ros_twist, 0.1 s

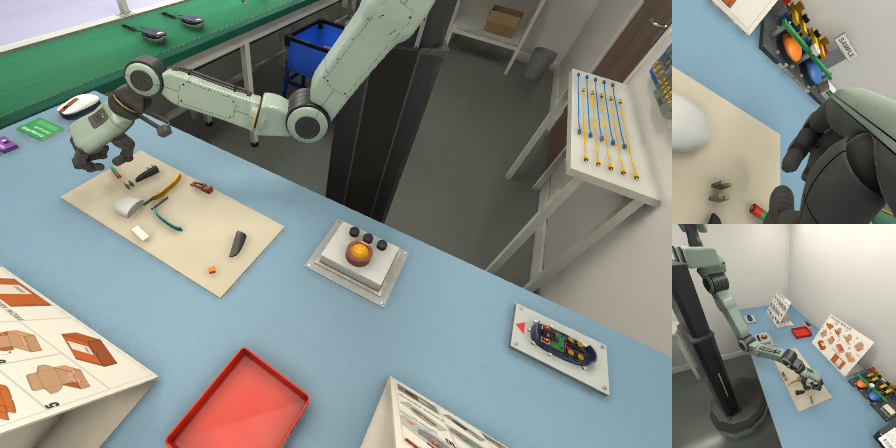R 183 -674 60, -16 -27 -95, 67 -74 9, 7, tips 22 38 129, 24 75 131, 8 53 90, -13 49 80. Base. Camera 766 -152 621, -64 6 -76, -4 99 11

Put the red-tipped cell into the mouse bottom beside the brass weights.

twist: {linear: {x: -0.086, y: -0.054, z: -0.008}, angular: {x: -0.08, y: 0.06, z: -0.07}}
gripper: {position: 0.007}
thumb: {thumb_x: 0.000, thumb_y: 0.000, thumb_z: 0.000}
index: {index_x: 0.000, index_y: 0.000, index_z: 0.000}
middle: {middle_x: 0.000, middle_y: 0.000, middle_z: 0.000}
ring: {ring_x: 0.000, ring_y: 0.000, ring_z: 0.000}
cmd_vel: {linear: {x: 0.000, y: 0.000}, angular: {z: 0.00}}
